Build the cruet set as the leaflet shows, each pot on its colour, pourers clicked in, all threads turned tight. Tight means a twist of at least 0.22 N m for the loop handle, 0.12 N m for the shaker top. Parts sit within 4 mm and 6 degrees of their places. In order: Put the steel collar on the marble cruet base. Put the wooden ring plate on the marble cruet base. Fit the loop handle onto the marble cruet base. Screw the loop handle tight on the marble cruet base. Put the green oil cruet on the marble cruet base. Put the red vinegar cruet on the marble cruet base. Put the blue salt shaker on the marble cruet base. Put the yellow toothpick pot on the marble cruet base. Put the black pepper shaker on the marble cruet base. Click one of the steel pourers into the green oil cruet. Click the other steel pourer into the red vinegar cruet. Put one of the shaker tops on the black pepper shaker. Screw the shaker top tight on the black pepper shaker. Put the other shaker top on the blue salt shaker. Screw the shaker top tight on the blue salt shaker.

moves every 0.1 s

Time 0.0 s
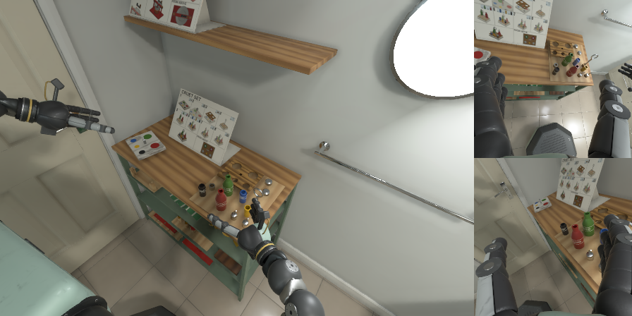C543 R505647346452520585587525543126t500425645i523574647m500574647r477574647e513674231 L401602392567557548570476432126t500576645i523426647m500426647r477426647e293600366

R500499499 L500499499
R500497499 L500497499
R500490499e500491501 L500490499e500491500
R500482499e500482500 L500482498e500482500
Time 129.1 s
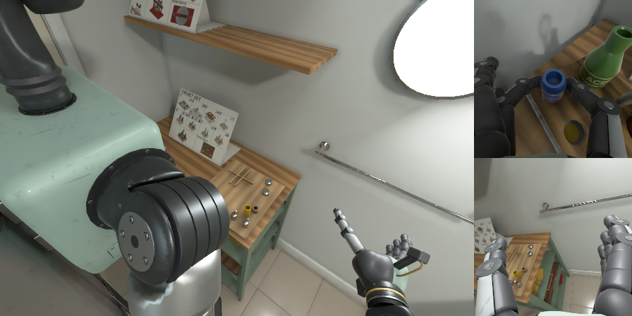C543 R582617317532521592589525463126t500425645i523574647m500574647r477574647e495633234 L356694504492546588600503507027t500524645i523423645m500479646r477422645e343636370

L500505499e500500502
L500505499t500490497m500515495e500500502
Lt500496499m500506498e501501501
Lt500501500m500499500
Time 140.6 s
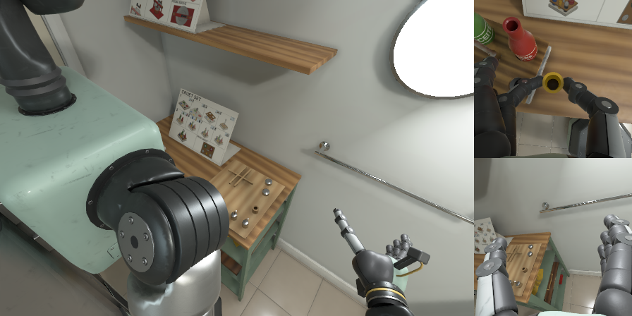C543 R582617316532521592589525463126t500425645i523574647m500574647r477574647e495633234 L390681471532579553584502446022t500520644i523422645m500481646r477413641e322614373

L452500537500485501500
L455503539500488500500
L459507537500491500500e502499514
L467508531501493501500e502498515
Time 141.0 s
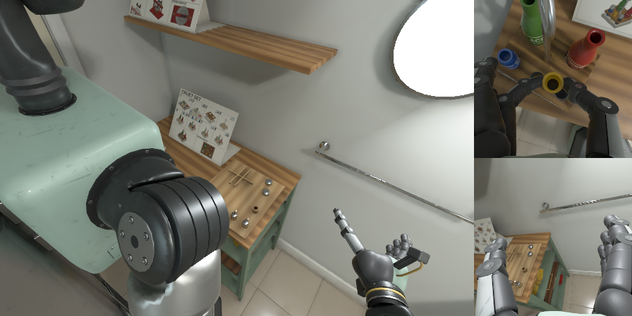C543 R582617317532521592589525463126t500425645i523574647m500574647r477574647e495633234 L370683486523579557592502461022t500520644i523422645m500481646r477413641e323614376

L477507522
L488504511
L495501504500500500500
hold
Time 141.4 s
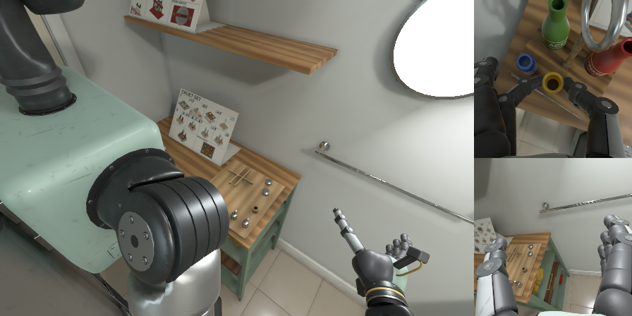C543 R582617317532521592589525463126t500425645i523574647m500574647r477574647e495633234 L364685491522579558593502462022t500520644i523422645m500481646r477413641e323614380

hold
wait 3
L501500499
hold
hold
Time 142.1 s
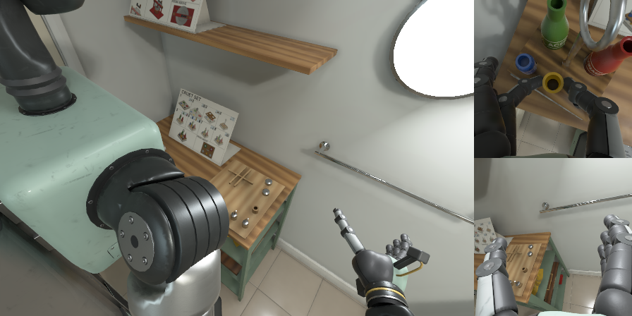C543 R582617317532521592589525463126t500425645i523574647m500574647r477574647e495633234 L365685491521579558593502462022t500520644i523422645m500481646r477413641e323614380

hold
L501500499
L502502499
L502504499
L502505499
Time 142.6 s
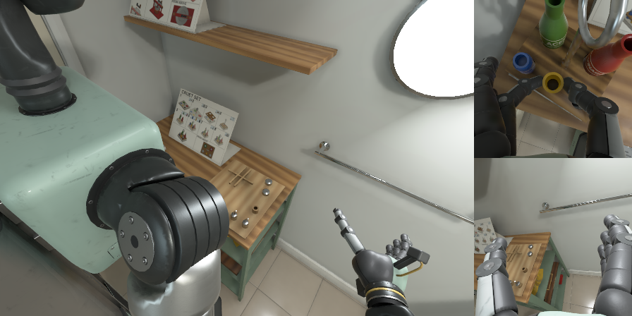C543 R582617317532521592589525463126t500425645i523574647m500574647r477574647e495633234 L366686491521579558593502462022t500520644i523422645m500481646r477413641e323615380

L502505500
L501505500
L500505499
L499505499
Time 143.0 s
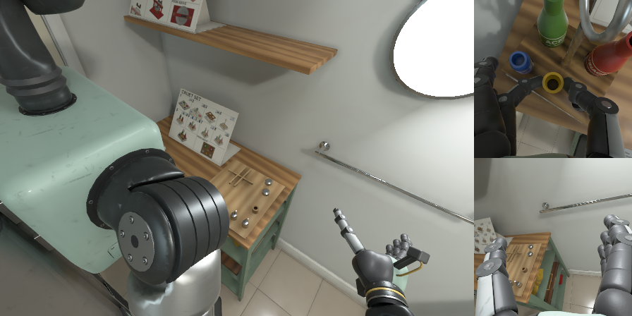C543 R582617317532521592589525463126t500425645i523574647m500574647r477574647e495633234 L366688491521579558593502462022t500520644i523422645m500481646r477413641e324616380

L499505499
L500499499
hold
hold
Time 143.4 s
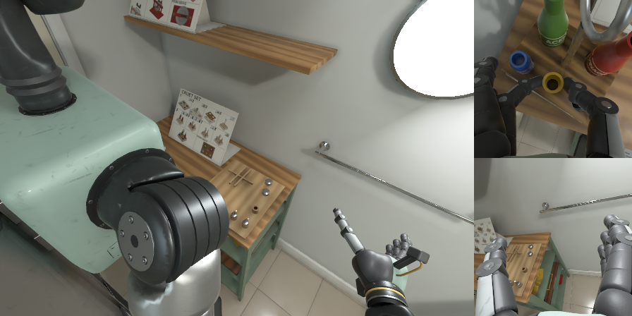C543 R582617317532521592589525463126t500425645i523574647m500574647r477574647e495633234 L366689491521579558593502462022t500520644i523422645m500481646r477413641e324616380

hold
hold
hold
L500497499
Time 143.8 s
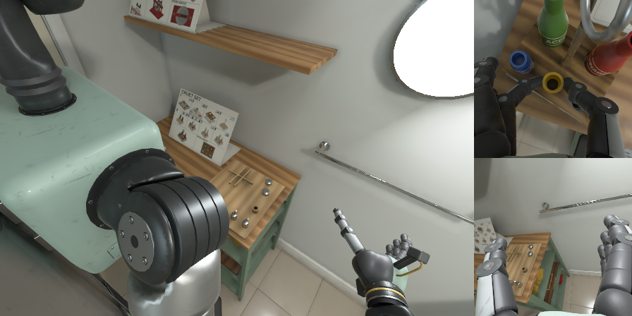C543 R582617317532521592589525463126t500425645i523574647m500574647r477574647e495633234 L366689491521579558593503462022t500520644i523422645m500481646r477413641e324616380

L500495499
hold
hold
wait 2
L499499499501500500500
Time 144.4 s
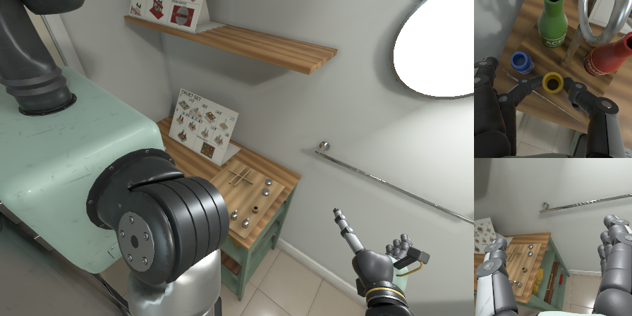C543 R582617317532521592589525463126t500425645i523574647m500574647r477574647e495633234 L366688491521579558593502462022t500520644i523422645m500481646r477413641e324616380

L499500499
L500503499
L500505500
L500505500
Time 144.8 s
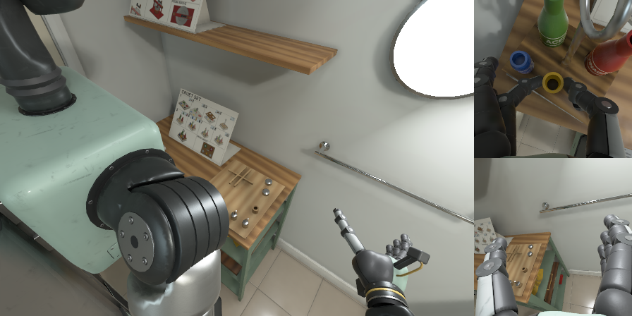C543 R582617317532521592589525463126t500425645i523574647m500574647r477574647e495633234 L366689491521578559593503462022t500520644i523422645m500481646r477413641e325617379

L500505499
L500505499
L500505499
L500505499
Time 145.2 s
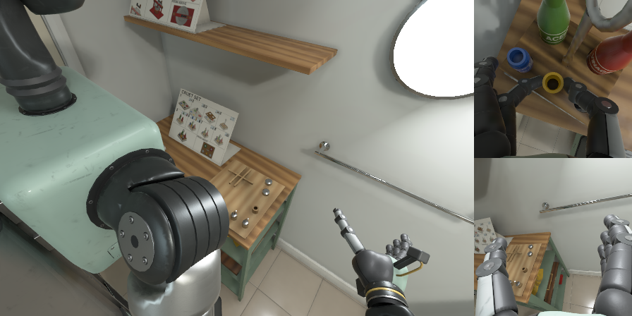C543 R582617317532521592589525463126t500425645i523574647m500574647r477574647e495633234 L366691491521578558593503462022t500520644i523422645m500481646r477413641e325618379

L500504500
L500504500
L500505499
L500505499
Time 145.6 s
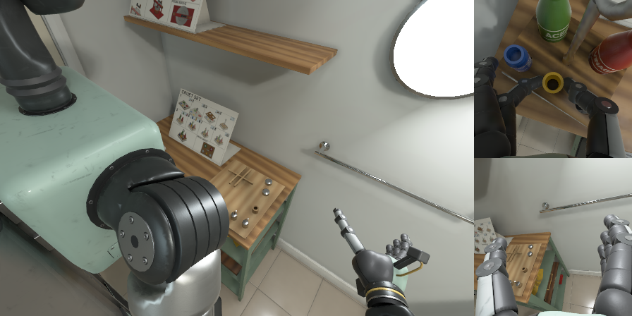C543 R582617317532521592589525463126t500425645i523574647m500574647r477574647e495633234 L366694491521578559593503462022t500520644i523422645m500481646r477413641e326619379

L500505499
L500505499t500490497m500517494r500499499
L500503500t500496499m500507498
Lt500501500m500500501r500499500
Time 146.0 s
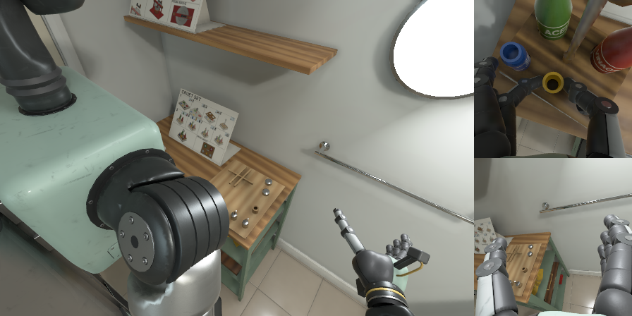C543 R582617317532521592589525463126t500425645i523574647m500574647r477574647e495633234 L366696491521578559593503462022t500521645i523422645m500481646r477414642e327619379

Lm500499500r500498499
Lt500501500
Lt500501500m500499499
Lt500502500m500498500
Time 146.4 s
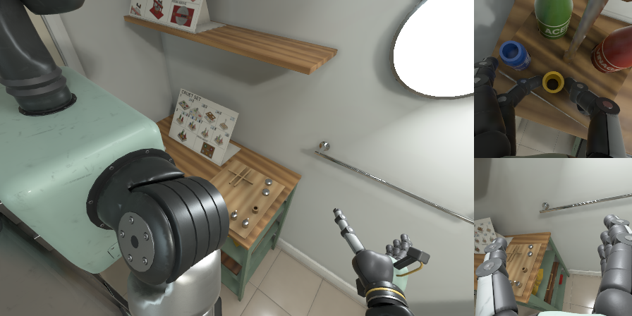C543 R582617317532521592589525463126t500425645i523574647m500574647r477574647e495633234 L366696491521578559593503462026t500523645i523422645m500479647r477412641e327619379

Lt500506500i500494497m500494500r500497498
L500499499t500506500i500486492r500493495
Lt500504500i500483490r500491493
Li500484490r500494495
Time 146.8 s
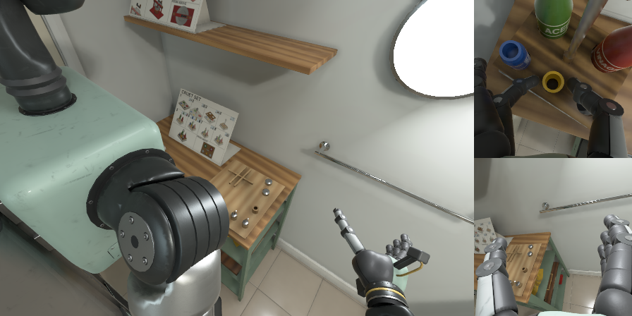C543 R582617317532521592589525463126t500425645i523574647m500574647r477574647e495633234 L366696491521578559593503462036t500528645i523408638m500474647r477407637e327619379

Li500488491
Li500492493r500491492
Lr500489491
Li500497497
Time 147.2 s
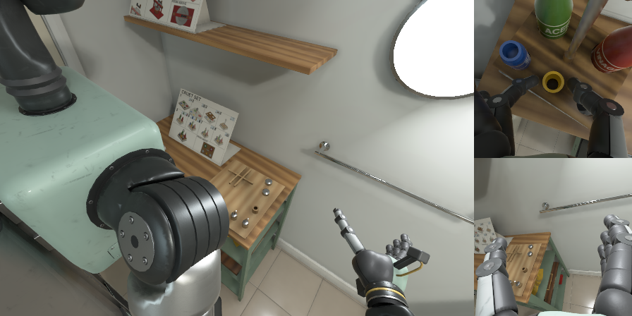C543 R582617317532521592589525463126t500425645i523574647m500574647r477574647e495633234 L366696491521578559593503462037t500528645i523399630m500473647r477402634e327619379

Lr500493494
hold
hold
L498494496
L497487492e492492493
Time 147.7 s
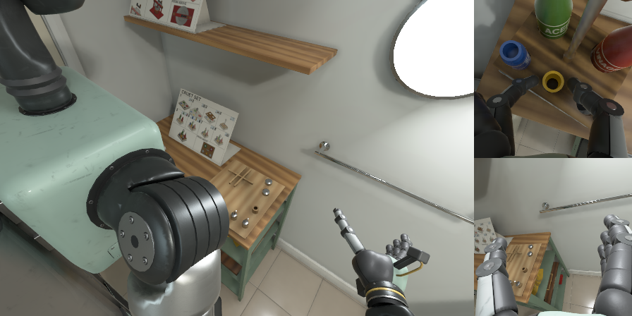C543 R582617317532521592589525463126t500425645i523574647m500574647r477574647e495633234 L365695490521578559593503462037t500528645i523398629m500473647r477398630e326619379

L497482486
L499480481t500501500m500499500
L508485473498507501500t500505500m500496500
L519491466496516503500t500507500m500494500
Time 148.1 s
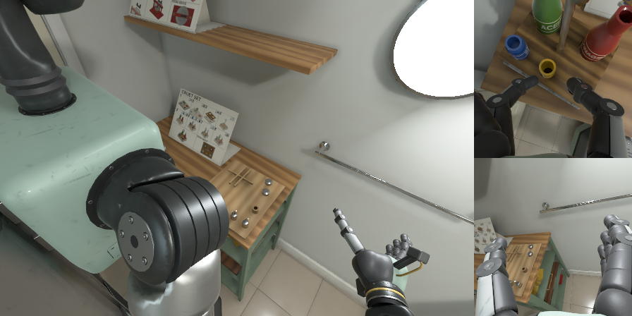C543 R582617317532521592589525463126t500425645i523574647m500574647r477574647e495633234 L367688482523579557591503459039t500529645i523398629m500472647r477398630e322615372

L524495465494526505500t500506500e494490503
L524497467492535507500
L523499471492538508500
L522500474492539509500
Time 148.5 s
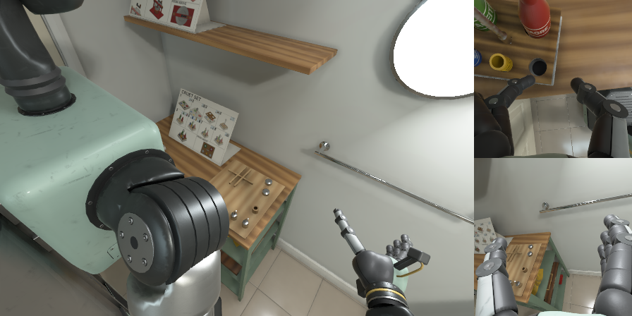C543 R582617316532521592589525463126t500425645i523574647m500574647r477574647e495633234 L378687467536587534562504422049t500534645i523398629m500468647r477398630e319608379

L521500478493540510500
L522499480495540512500
L522499483498539512500e513468555
L522500485499539512500e519465557
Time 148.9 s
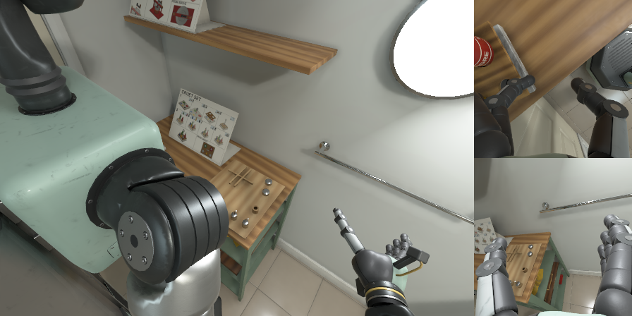C543 R582617317532521592589525463126t500425645i523574647m500574647r477574647e495633234 L388687458533594506507503400049t500534645i523398629m500467647r477398630e320595401

L517500489500533510500e520468548
L512499494501525507500e518475535
L510500495502519505500e516486524
L509500496502518505500e514502515
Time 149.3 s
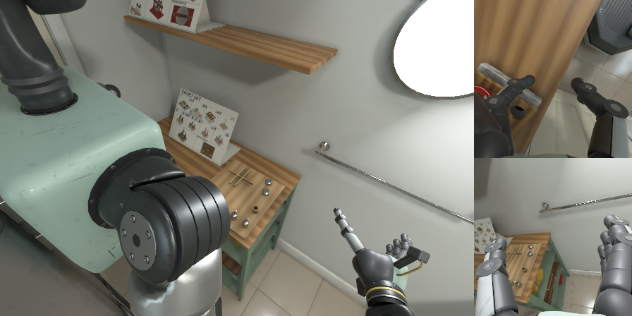C543 R582617317532521592589525463126t500425645i523574647m500574647r477574647e495633234 L394688455520598495466502406049t500534645i523398629m500467647r477398630e328585418

L511501494503522506500e515519509
L515502494504527506500
L518502493505531507500
L519503493507534508500e521517512
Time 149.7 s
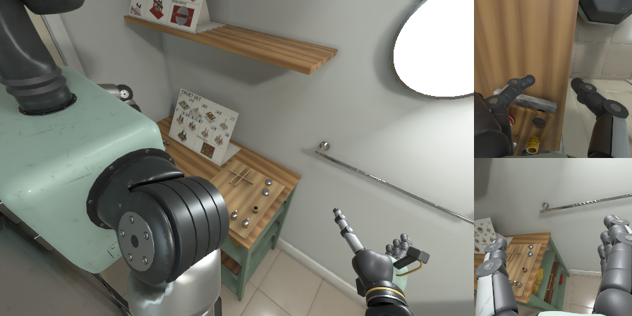C543 R582617317532521592589525463126t500425645i523574647m500574647r477574647e495633234 L400689453509599495433502426049t500534645i523398629m500467647r477398630e335595422

L519503492509537507500e521503516
L519502491511539506500e518500514
L519503489511539504500
L518504488512539502500
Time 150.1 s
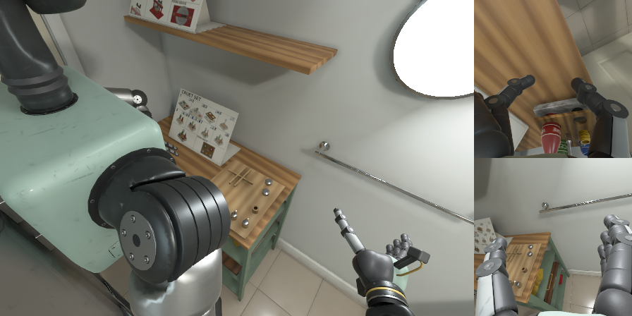C543 R583617317532521592589525463126t500425645i523574647m500574647r477574647e495633234 L408691450499600508403501475049t500534645i523398629m500467647r477398630e342597427

L517504487512539501500
L517505486512539499500
L517505486511539497500
L517505485511539495500
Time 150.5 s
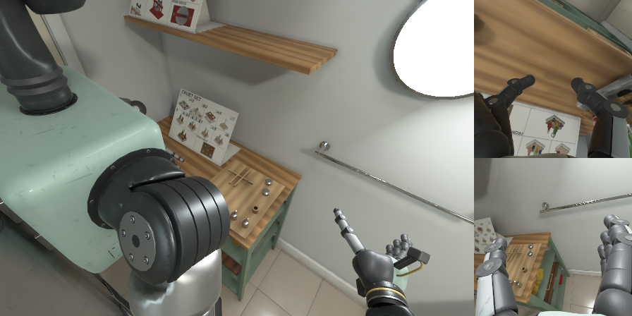C543 R582617317532521592589525463126t500425645i523574647m500574647r477574647e495633234 L416693445509597523406500533049t500534645i523398629m500467647r477398630e340597425

L518505484510539494500
L517505483509539492500
L518505482508540490500
L519506480507540489500
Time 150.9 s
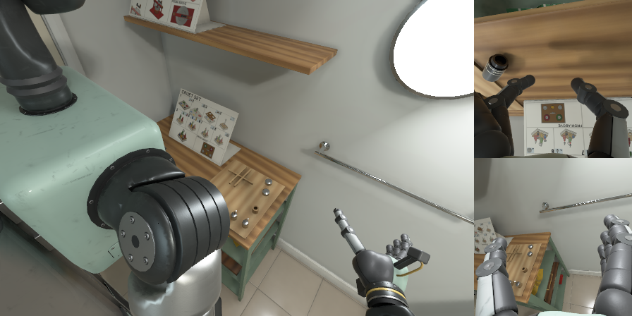C543 R582617317532521592589525463126t500425645i523574647m500574647r477574647e495633234 L425696438532592524440500580049t500534645i523398629m500467647r477398630e334591422

L521506478505539488500
L522507475503537488500
L522508473502532490500
L519508476501521493500
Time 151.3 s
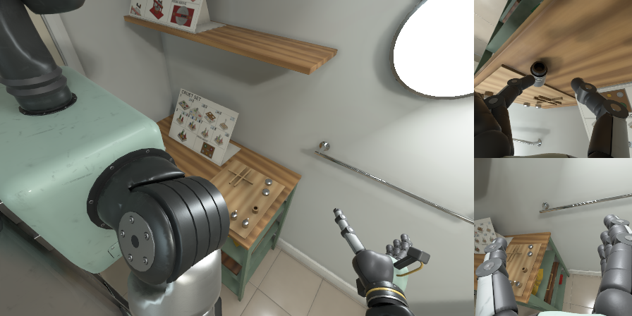C543 R582617317532521592589525463126t500425645i523574647m500574647r477574647e495633234 L436699428554584506490500600049t500534645i523398629m500467647r477398630e334594421

L514506482500509497500
L507502490
hold
hold
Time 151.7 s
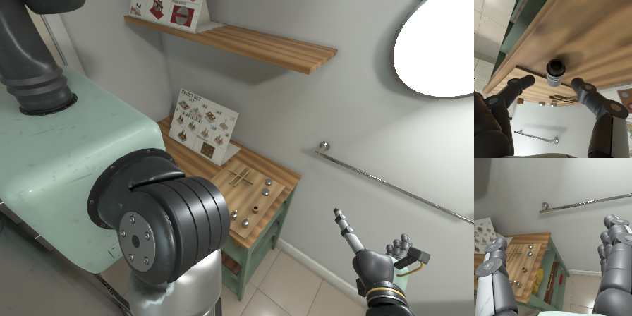C543 R582617317532521592589525463126t500425645i523574647m500574647r477574647e495633234 L440700423557582501498500600049t500534645i523398629m500467647r477398630e336599420

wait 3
L499500500
hold
L499499500
L499499500
hold
hold
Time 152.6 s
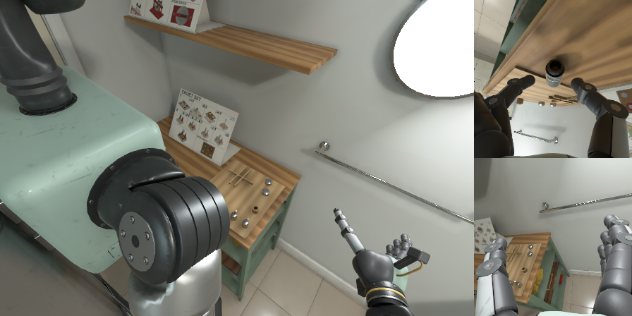C543 R582617317532521592589525463126t500425645i523574647m500574647r477574647e495633234 L440700424557582501498500600049t500534645i523398629m500467647r477398630e336598420

L505504500
L513512501500498499500
L516517501
L513516500
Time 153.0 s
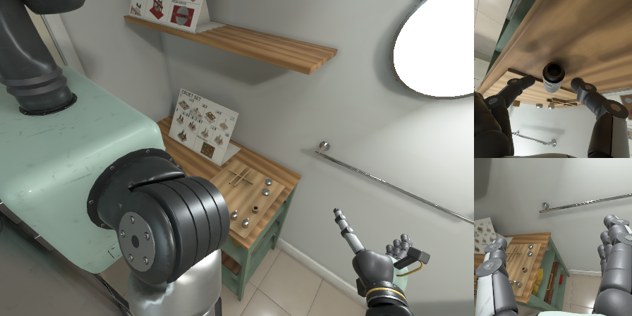C543 R582617317532521592589525463126t500425645i523574647m500574647r477574647e495633234 L445706425558582502496500600049t500534645i523398629m500467647r477398630e339605419

L508510499
hold
hold
hold
hold
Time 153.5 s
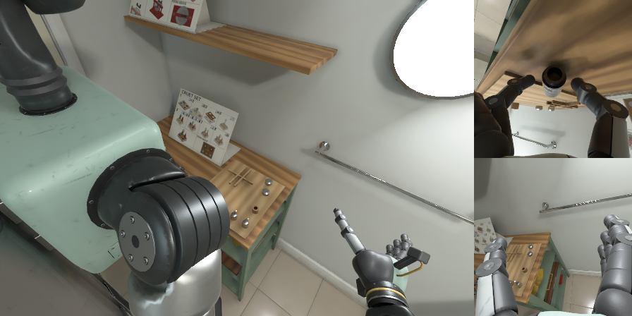C543 R582617317532521592589525463126t500425645i523574647m500574647r477574647e495633234 L446708425558582502496500600049t500534645i523398629m500467647r477398630e341608419

hold
L501502500
L502504499
L502504499
L502503500500499500500
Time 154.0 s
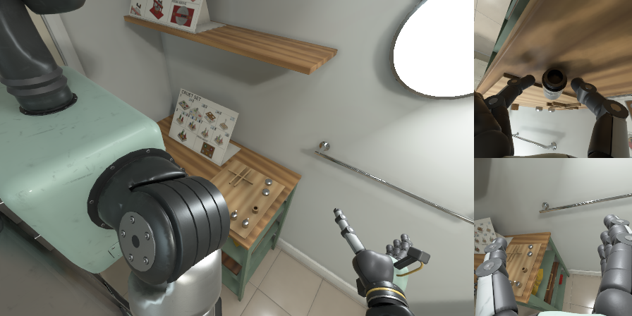C543 R582617317532521592589525463126t500425645i523574647m500574647r477574647e495633234 L447709425557582502496500600049t500534645i523398629m500467647r477398630e341610418

hold
L500500499
hold
L499500499
hold
Lt500499500m500501500
Lt500496500m500504500
